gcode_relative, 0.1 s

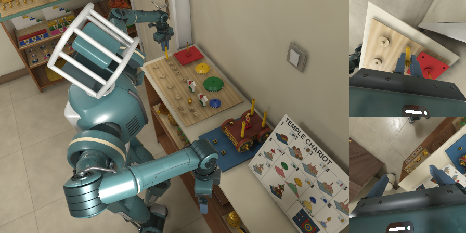R 392 -277 345, 0 0 -100, 0 100 0, 110. L 105 743 98, 0 0 -100, 67 74 0, 14. Base. Camera 432 -731 1238, -14 64 -76, 99 11 -9

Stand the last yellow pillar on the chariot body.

T2 G91 G1 X-0.1 Y-0.1 Z4.5 A0.0 B0.0 C0.0 S7.1
